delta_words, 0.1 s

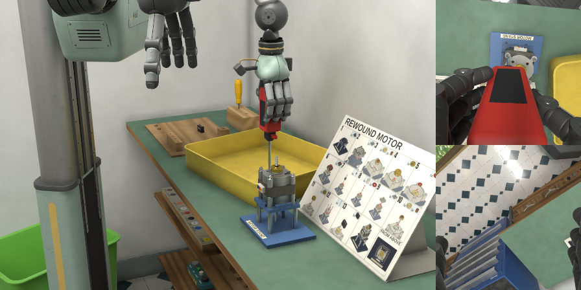R -85 179 902, 0 100 0, 20 0 98, 126, tips 0 -75 145, 23 74 147, 0 74 147, -23 74 147. L 116 392 1372, -1 100 0, -35 0 94, 35, tips 0 26 144, 23 -24 146, 0 -27 146, -23 -24 146. Base. Camera 1528, -1 32 95, 100 3 0

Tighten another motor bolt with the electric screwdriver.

R right 0 tipaway 0 L right 1 down 3 near 2 close 15t500462480i500524491m500525491r500521493 B500500500
